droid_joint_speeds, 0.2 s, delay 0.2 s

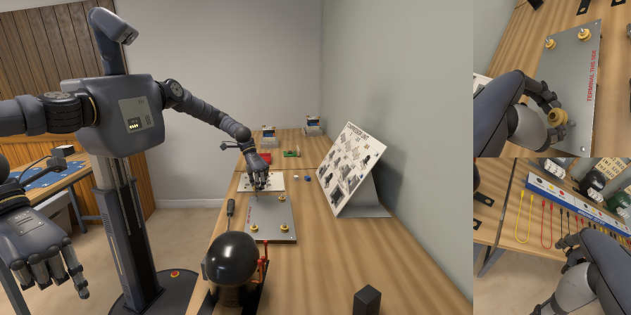R joints 73 102 -83 116 76 -44 21, 431 -480 230, 0 0 -100, 100 0 0, 72, tips 15 -12 123, 15 105 124, 6 43 74, -10 40 66, -22 39 60. L joints 20 58 -41 118 47 -53 14, 458 222 87, 0 0 -100, -84 55 0, 22, tips 15 -28 124, 23 -65 125, 6 -65 125, -10 -41 61, -21 -40 55. Torso joints 766. Base. Camera 873 -627 538, -48 82 -32, 88 48 -8

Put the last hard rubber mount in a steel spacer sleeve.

[0.00, 0.00, 0.00, 0.00, 0.00, 0.00, 0.00, 0.26, 0.000, 0.000, 0.000, 0.000, 0.000, 0.000, 0.000, 0.000, 0.000, 0.000, 0.000, 0.000, 0.000, 0.000, 0.000, -0.06, -0.04, -0.03, -0.09, -0.06, 0.10, -0.03, 0.93, 0.000, 0.000, 0.000, 0.000, 0.000, 0.000, 0.000, 0.000, 0.000, 0.000, 0.000, 0.000, 0.000, 0.000, 0.000, 0.000, 0.000, 0.000, 0.00]
